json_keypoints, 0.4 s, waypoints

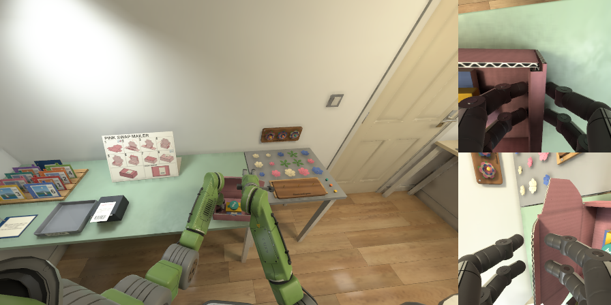R 580 -52 236, 81 1 -58, -58 0 -81, 24, tips 18 -20 147, 18 20 147, -18 20 146, -18 -20 147. L 548 113 17, 7 5 -100, -1 100 5, 17, tips 18 18 146, 18 -15 144, -18 -17 146, -18 17 146. Base. Camera 118 6 799, 75 5 -66, 6 -100 0
{"right": {"points": [482.2, -53.5, 306.3, 592.4, -51.9, 254.1, 566.9, -51.9, 218.7], "thumb": [18.2, -20.0, 146.7], "index": [18.4, 19.6, 146.7], "middle": [-18.4, 19.9, 146.5], "ring": [-18.4, -19.7, 146.7]}, "left": {"points": [540.4, 106.6, 136.8, 548.2, 131.4, 18.2, 548.4, 94.7, 16.3], "thumb": [18.2, 17.6, 146.1], "index": [18.4, -15.1, 144.1], "middle": [-18.4, -16.6, 145.7], "ring": [-18.4, 16.8, 145.8]}, "base": [0.0, 0.0, 0.000]}

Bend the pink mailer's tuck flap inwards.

{"right": {"points": [492.7, -135.2, 334.8, 575.7, -111.7, 248.6, 538.8, -109.5, 224.9], "thumb": [18.1, -20.2, 146.7], "index": [18.4, 19.7, 146.6], "middle": [-18.4, 20.6, 146.5], "ring": [-18.4, -19.4, 146.9]}, "left": {"points": [539.1, 106.7, 166.4, 546.9, 138.9, 48.2, 547.3, 87.3, 45.5], "thumb": [18.1, 21.5, 146.4], "index": [18.4, -24.0, 146.5], "middle": [-18.4, -21.2, 146.5], "ring": [-18.4, 21.5, 146.4]}, "base": [-0.5, 0.0, 0.000]}
